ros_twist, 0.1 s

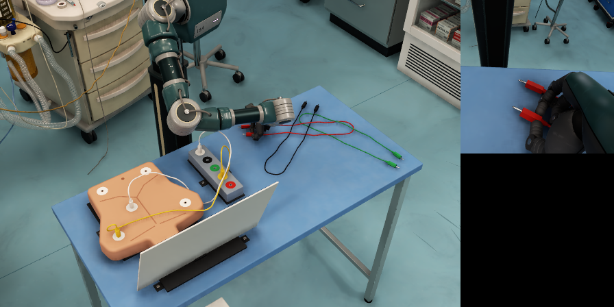R 365 -45 -2, -19 -29 -94, -74 67 -6, 0, tips 18 36 106, 19 58 107, 7 45 63, -10 42 57, -22 42 51. Base. Camera 1288 -1212 1340, -48 54 -69, 76 66 -1

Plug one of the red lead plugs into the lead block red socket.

twist: {linear: {x: 0.007, y: -0.014, z: 0.140}, angular: {x: 0.07, y: -0.01, z: 0.09}}
gripper: {position: 0.000}
thumb: {thumb_x: 0.005, thumb_y: -0.017, thumb_z: 0.012}
index: {index_x: 0.004, index_y: 0.012, index_z: 0.014}
middle: {middle_x: 0.000, middle_y: 0.000, middle_z: 0.000}
ring: {ring_x: 0.003, ring_y: 0.010, ring_z: -0.010}
little: {little_x: 0.000, little_y: 0.000, little_z: 0.000}
cmd_vel: {linear: {x: 0.000, y: 0.000}, angular: {z: 0.00}}
